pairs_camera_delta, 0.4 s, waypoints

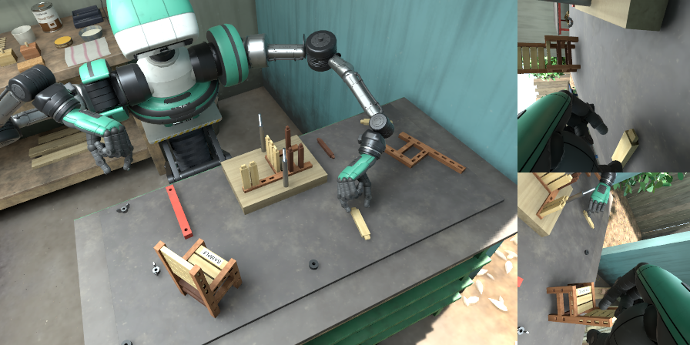R -310 -14 768, 15 94 31, 99 -16 1, 15, tips 15 26 125, 15 68 125, 7 43 74, -9 40 66, -21 39 60. L 266 89 958, 22 97 6, 97 -22 8, 22, tips 15 -21 124, 15 -72 126, 6 -43 74, -10 -40 66, -21 -39 60. Base. Camera 843, -9 -67 -74

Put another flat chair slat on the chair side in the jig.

R: position x=+1 y=-4 z=-3 rotation rx=+0.6 ry=+0.5 rz=+0.8 grip=-1 thumb thumb_x=+0 thumb_y=-1 thumb_z=+0 index index_x=+0 index_y=+0 index_z=+0 middle middle_x=+0 middle_y=+0 middle_z=+0 little little_x=+0 little_y=+0 little_z=+0 | L: position x=+1 y=+8 z=+5 rotation rx=-0.4 ry=+0.8 rz=+0.6 grip=+1 thumb thumb_x=+0 thumb_y=+1 thumb_z=+1 index index_x=+0 index_y=+0 index_z=+0 middle middle_x=+0 middle_y=+0 middle_z=+0 ring ring_x=+0 ring_y=+0 ring_z=-1 little little_x=+0 little_y=+0 little_z=+0 | base forward=+0 left=+0 turn_left=+0.0
